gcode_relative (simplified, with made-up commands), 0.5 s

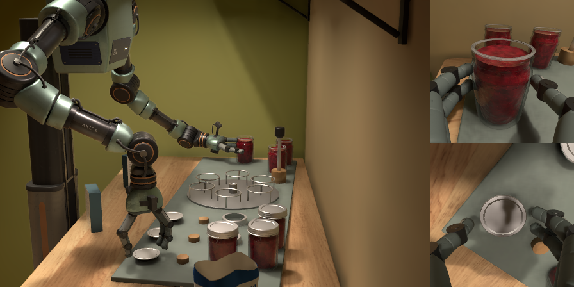R 281 -479 48, 0 0 -100, 75 66 0, 72, tips 0 -45 145, 12 44 147, -12 44 147. L 486 418 67, 95 -27 -12, -28 -96 0, 72, tips 0 45 146, 12 -44 147, -12 -44 147. Base. Camera 541 -1708 587, -8 97 -23, 100 8 -1

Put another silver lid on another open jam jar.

T1 G91 G1 X0.1 Y0.6 Z-11.5 A0.0 B0.0 C0.0 S72.7
T2 G91 G1 X0.1 Y0.4 Z0.2 A0.0 B0.0 C0.0 S50.8
T2 M100 (thumb) 0.0 -6.2 -1.0
T2 M100 (index) 0.0 8.8 -0.5
T2 M100 (middle) 0.0 5.8 -0.9
